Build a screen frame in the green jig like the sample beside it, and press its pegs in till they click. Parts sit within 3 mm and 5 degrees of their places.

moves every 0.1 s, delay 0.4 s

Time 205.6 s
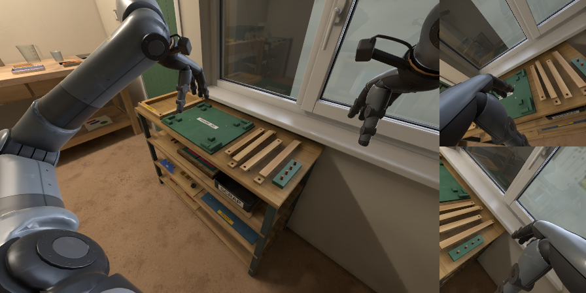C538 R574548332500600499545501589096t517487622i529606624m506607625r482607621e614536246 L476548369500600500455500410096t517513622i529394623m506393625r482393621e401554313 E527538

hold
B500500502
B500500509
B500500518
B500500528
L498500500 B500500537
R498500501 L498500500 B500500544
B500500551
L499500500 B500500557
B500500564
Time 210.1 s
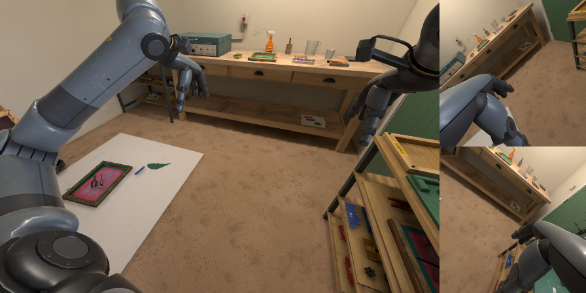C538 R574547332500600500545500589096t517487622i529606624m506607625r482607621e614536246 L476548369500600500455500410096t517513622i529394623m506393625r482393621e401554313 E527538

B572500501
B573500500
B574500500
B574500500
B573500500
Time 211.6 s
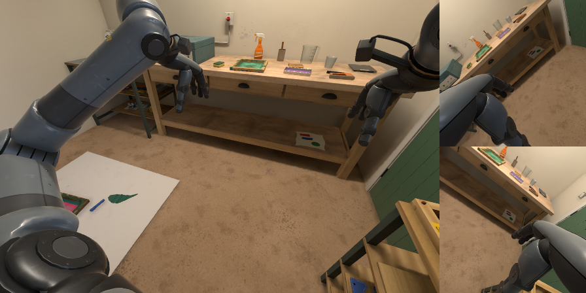C538 R574548332500600499545501589096t517487622i529606624m506607625r482607621e614536246 L476548369500600499455500410096t517513622i529394623m506393625r482393621e401554312 E527538

B534500500
B528500500
B523500500
B517500500
B510500500
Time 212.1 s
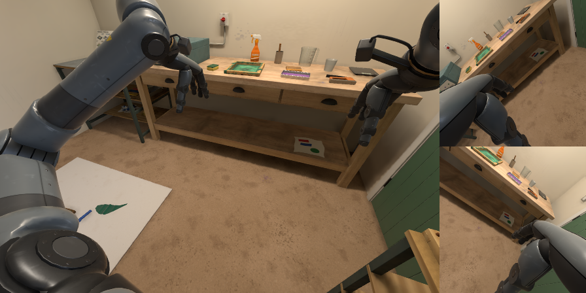C538 R574548332500600499545501589096t517487622i529606624m506607625r482607621e614536246 L476548369500600499455499410096t517513622i529394623m506393625r482393621e401554312 E527538

hold
B500500496
B499500489
B500500480
B500500473
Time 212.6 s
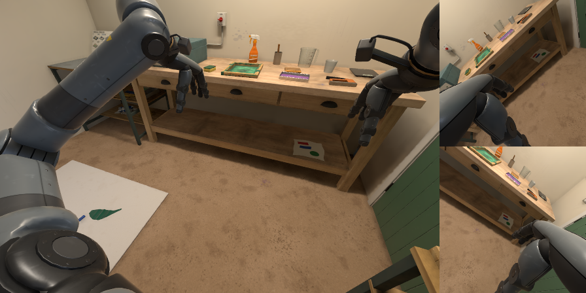C538 R574548332500600499545501589096t517487622i529606624m506607625r482607621e614536246 L476548369500600499455499410096t517513622i529394623m506393625r482393621e401554312 E527538

R502500500 L502500501 B500500466
B500500460
L501499499 B500500453
R501500499 B500500448
B500500442
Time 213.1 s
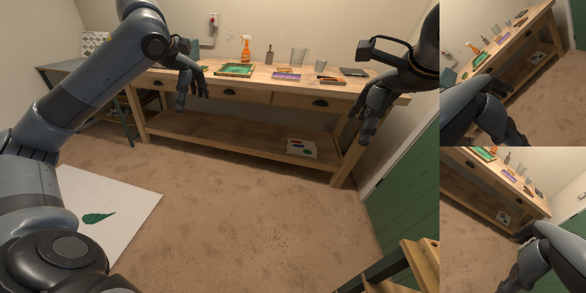C538 R574548332500600499545501589096t517487622i529606623m506607625r482607621e614536246 L476548369500600499455500410096t517513622i529394623m506393625r482393621e401554312 E527538

B500500437
B500500432
B500500428
R501500499 L501500499 B500500424
B500500420
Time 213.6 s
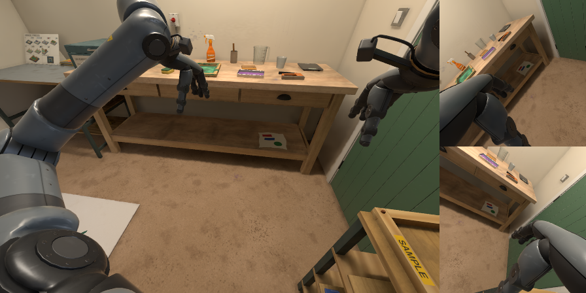C538 R574548332500600499545501589096t517487622i529606624m506607625r482607621e614536246 L477548369500600499455500410096t517513622i529394623m506393625r482393621e401554313 E527538

B500500418
B500500416
B500500415
B500500414
B500500415
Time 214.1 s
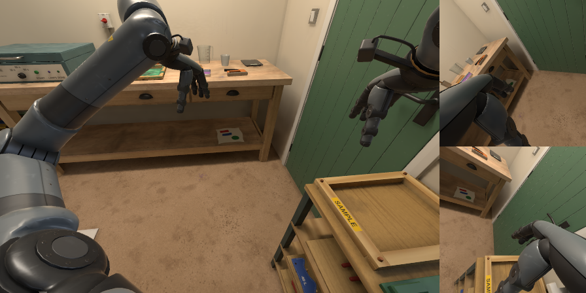C538 R574548331500600499545501589096t517487622i529606624m506607625r482607621e614536246 L477548369500600499455500410096t517513622i529394623m506393625r482393621e401554313 E527538

B500500415
B500500417
B500500419
B500500422
B500500425
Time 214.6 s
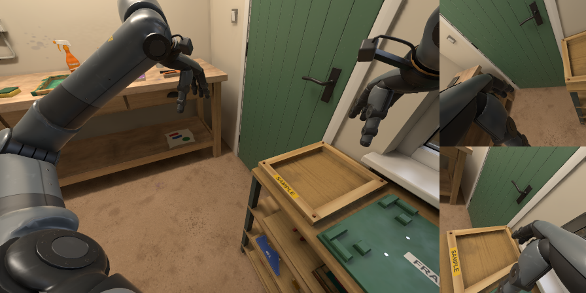C538 R574548331500600499545501589096t517487622i529606623m506607625r482607621e614536246 L477548369500600499455500410096t517513622i529394623m506393625r482393621e401554313 E527538

B500500429
B500500434
B500500439
R499499500 L499500500 B500500445
B500500451
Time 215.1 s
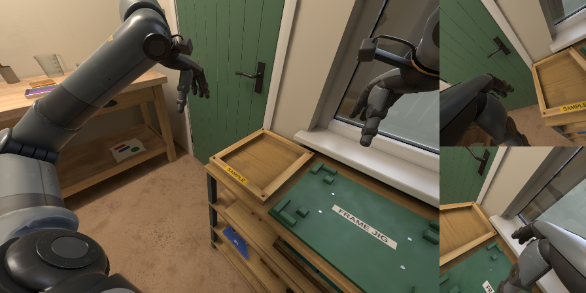C538 R574548331500600499545501589096t517487622i529606623m506607625r482607621e614536246 L477548369500600499455500410096t517513622i529394623m506393625r482393621e401554313 E527538

B500500457
R499500500 B500500464
L499500500 B500500470
R499500501 B500500477
B500500485
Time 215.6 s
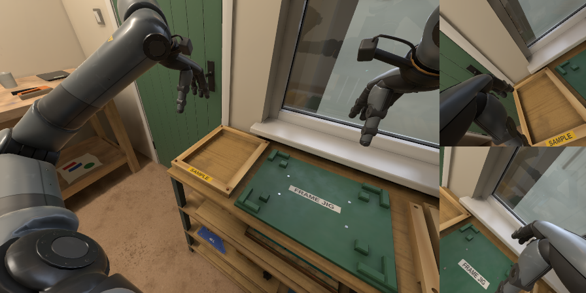C538 R574547331500600499545501589096t517487622i529606623m506607625r482607621e614536246 L477548369500600499455500410096t517513622i529394623m506393625r482393621e401554313 E527538

R499500501 L498500500 B500500492
hold
hold
hold
hold
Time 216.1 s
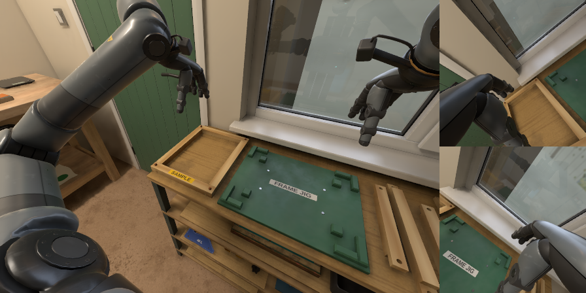C538 R574548332500600499545501589096t517487622i529606623m506607625r482607621e614536246 L477548369500600499455500410096t517513622i529394623m506393625r482393621e401554313 E527538

E498501
E482505
E452514
E418524
E392532
E381535
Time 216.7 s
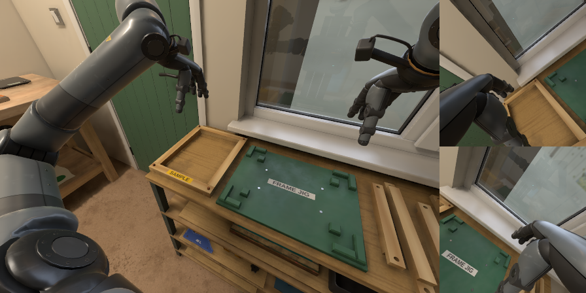C538 R573548332500600499545501589096t517487622i529606623m506607625r482607621e614536247 L475548369500600499456500410096t517513622i529394623m506393625r482393621e401554312 E527538

E388533
E413526
hold
hold
hold
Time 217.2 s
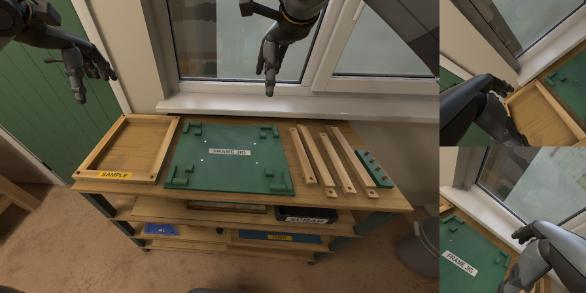C546 R517545357500600499499501600096t517487622i529606624m506607625r482607621e593533300 L414545345501600500502500400096t517513622i529394623m506393625r482393621e373551260 E500546

hold
hold
hold
hold
hold
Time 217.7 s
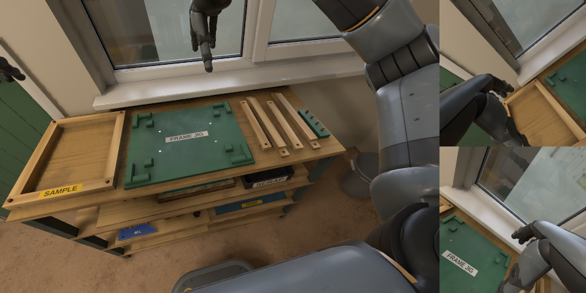C550 R487543359500600499475501597096t517487622i529606623m506607625r482607621e574531321 L389544322501600500525500403096t517513622i529394623m506393625r482393621e370550231 E486550

R499500499499500501500
R496502497498500503500
R493503495496500506500
R490504492494500509500e502504500
R486504489491500512500e505505499
R484504485488500515500e506508499
R482503483486501518500e507511499
R480500481483503521500e506511499
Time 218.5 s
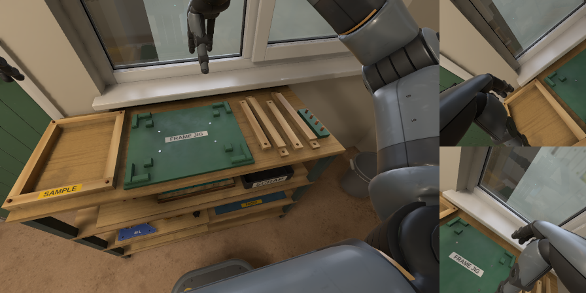C550 R485544357494600495475503597096t517487622i529606624m506607625r482607621e574533321 L389544322501600500525500403096t517513622i529394623m506393625r482393621e370550231 E486550

R479496479479504523500e506513499
R479490478475505525500e506516499
R480483478471507527500e508517498
R482477480466508528500e509518497
R486470485462510529500e509519496
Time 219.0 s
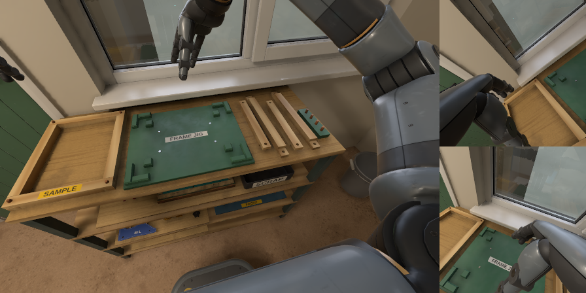C550 R474545347463588471474520594096t517487622i529606623m506607625r482607621e576537321 L389544322501600500525500403096t517513622i529394623m506393625r482393621e370550231 E486550

R492463492457512529500e511519495
R499458501453512529500e511520494
R506456513448513529500e511522493
R514457526444514529500e513520491
R522462539440513528500e514521489
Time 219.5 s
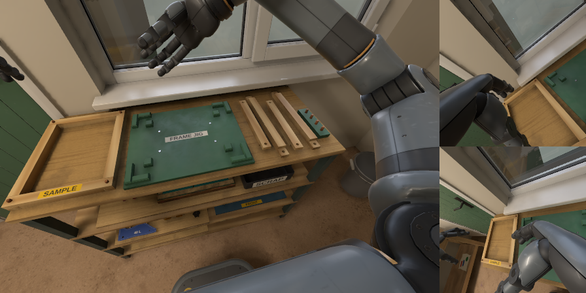C550 R463531336423530443468559574096t517487622i529606623m506607625r482607621e580546320 L389544322501600500525500403096t517513622i529394623m506393625r482393621e370550231 E486550

R529469550436512529500e510524490
R531478558433511530500e507524491
R527487556434508530500e503524493
R517495545439505530500e495524497
R504502531445503527500
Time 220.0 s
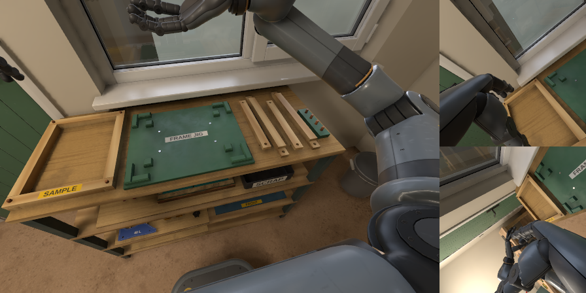C550 R469506351421441483440580506096t517487622i529606623m506607625r482607621e587556316 L389544322501600500525500403096t517513622i529394623m506393625r482393621e370550231 E486550

R493510519449501523500
R488518510451500520500
R486525504452499517500e480522503
R486531499453498513500e480520502
R488536495455499509500e483516501
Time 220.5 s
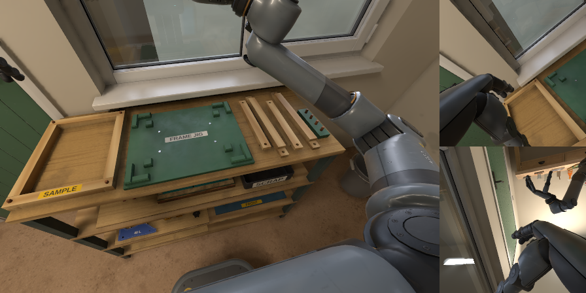C550 R479502378458441569411512455096t517487622i529606623m506607625r482607621e587568313 L389544322501600500526500403096t517513622i529394623m506393625r482393621e370550231 E486550

R494539493457500505500e487512500
R503543495458502501500e494508499
R515549498459504497500e504502497
R528556503460505493500e515497494
R539558506463506491500
